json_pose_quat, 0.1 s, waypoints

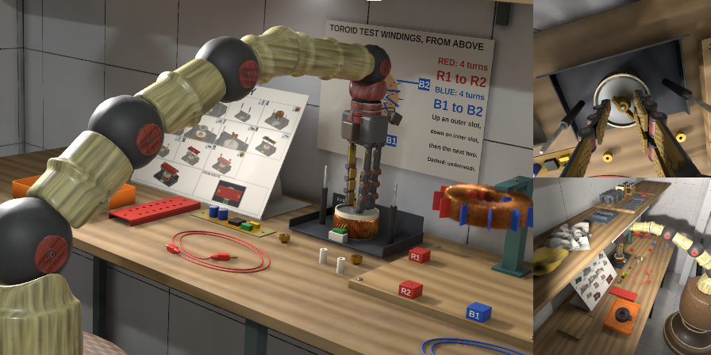R 837 -33 88, -1 0 -100, -25 -97 1, 35. Base. Camera -681 -995 585, 76 60 -25, 63 -77 6
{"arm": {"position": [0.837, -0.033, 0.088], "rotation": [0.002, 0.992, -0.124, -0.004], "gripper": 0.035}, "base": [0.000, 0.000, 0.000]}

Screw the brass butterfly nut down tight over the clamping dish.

{"arm": {"position": [0.836, -0.033, 0.088], "gripper": 0.009}, "base": [0.000, -0.001, 0.000]}
